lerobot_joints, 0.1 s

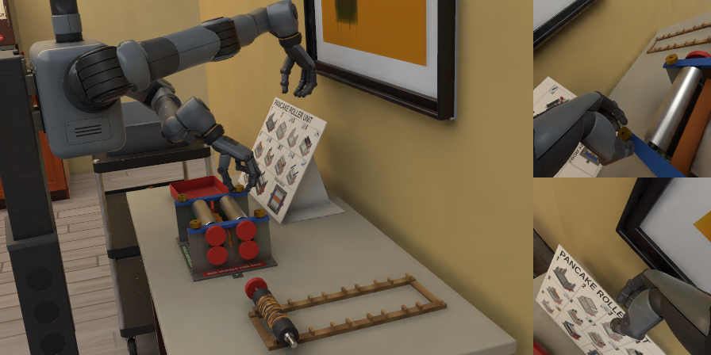R joints 101 10 -78 46 89 -79 51, 658 126 315, -36 0 -93, 93 11 -36, 27, tips 17 25 124, 25 69 125, 6 69 124, -15 69 121. L joints 52 39 -84 127 18 -73 74, 408 -71 125, 1 -1 -100, -85 53 -1, 29, tips 18 -24 123, 26 -69 124, 6 -68 124, -13 -41 60. Torso joints 765. Base. Camera -102 -1621 666, 34 89 -31, 92 -37 -8
{"right_j1.pos": 100.6, "right_j2.pos": 9.6, "right_j3.pos": -77.8, "right_j4.pos": 45.5, "right_j5.pos": 89.4, "right_j6.pos": -78.8, "right_j7.pos": 51.0, "right_grip.pos": 29, "right_thumb_x.pos": 16.6, "right_thumb_y.pos": 24.9, "right_thumb_z.pos": 124.0, "right_index_x.pos": 25.5, "right_index_y.pos": 68.7, "right_index_z.pos": 124.7, "right_middle_x.pos": 5.6, "right_middle_y.pos": 69.1, "right_middle_z.pos": 124.4, "right_ring_x.pos": -14.6, "right_ring_y.pos": 69.4, "right_ring_z.pos": 120.8, "left_j1.pos": 52.3, "left_j2.pos": 39.1, "left_j3.pos": -84.1, "left_j4.pos": 127.4, "left_j5.pos": 17.6, "left_j6.pos": -73.3, "left_j7.pos": 74.1, "left_grip.pos": 30, "left_thumb_x.pos": 18.4, "left_thumb_y.pos": -23.8, "left_thumb_z.pos": 122.8, "left_index_x.pos": 25.6, "left_index_y.pos": -69.5, "left_index_z.pos": 123.6, "left_middle_x.pos": 5.6, "left_middle_y.pos": -68.2, "left_middle_z.pos": 124.0, "left_ring_x.pos": -13.4, "left_ring_y.pos": -41.5, "left_ring_z.pos": 59.5, "t1.pos": 764.7, "forward.pos": 0.0, "left.pos": 0.0, "turn_left.pos": 0.0}

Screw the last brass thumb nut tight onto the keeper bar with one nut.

{"right_j1.pos": 100.6, "right_j2.pos": 9.5, "right_j3.pos": -77.8, "right_j4.pos": 45.4, "right_j5.pos": 89.4, "right_j6.pos": -78.8, "right_j7.pos": 51.0, "right_grip.pos": 28, "right_thumb_x.pos": 16.7, "right_thumb_y.pos": 24.9, "right_thumb_z.pos": 124.0, "right_index_x.pos": 25.9, "right_index_y.pos": 68.0, "right_index_z.pos": 124.5, "right_middle_x.pos": 5.6, "right_middle_y.pos": 69.6, "right_middle_z.pos": 124.8, "right_ring_x.pos": -14.3, "right_ring_y.pos": 69.5, "right_ring_z.pos": 120.8, "left_j1.pos": 49.2, "left_j2.pos": 30.8, "left_j3.pos": -83.0, "left_j4.pos": 124.3, "left_j5.pos": 12.8, "left_j6.pos": -90.6, "left_j7.pos": 89.2, "left_grip.pos": 33, "left_thumb_x.pos": 16.3, "left_thumb_y.pos": -21.8, "left_thumb_z.pos": 123.8, "left_index_x.pos": 25.4, "left_index_y.pos": -70.0, "left_index_z.pos": 124.6, "left_middle_x.pos": 5.6, "left_middle_y.pos": -70.2, "left_middle_z.pos": 125.0, "left_ring_x.pos": -13.4, "left_ring_y.pos": -40.5, "left_ring_z.pos": 65.5, "t1.pos": 764.8, "forward.pos": 0.0, "left.pos": 0.0, "turn_left.pos": 0.0}
